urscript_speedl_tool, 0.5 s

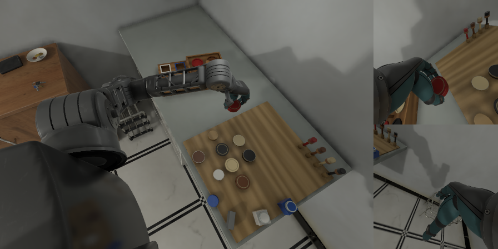R 342 572 -440, 0 100 0, 95 0 31, 96, tips 15 -12 123, 21 106 124, 4 106 125, -13 107 122. L 196 580 378, 0 100 -1, -92 -1 -40, 52, tips 15 -14 124, 24 -80 125, 7 -80 125, -10 -42 56. Base. Head 72 64. Camera 1500, 0 90 44, 100 0 0

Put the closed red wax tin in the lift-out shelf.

speedl(in_tool([0.000, 0.000, 0.000, 0.00, 0.00, 0.00]), a=5) # right
rq_move(0) # right
set_thumb([0.000, 0.000, 0.000]) # right
set_index([0.000, 0.000, 0.000]) # right
set_middle([0.000, 0.000, 0.000]) # right
set_ring([0.000, 0.000, 0.000]) # right
speedl(in_tool([-0.234, -0.009, -0.001, 0.02, 0.00, -0.39]), a=5) # left
rq_move(157) # left
set_thumb([0.000, 0.000, 0.000]) # left
set_index([0.000, 0.000, 0.000]) # left
set_middle([0.000, 0.000, 0.000]) # left
set_ring([0.000, 0.000, 0.000]) # left
set_base([0.000, 0.000, 0.000])
set_head([0.00, 0.00])
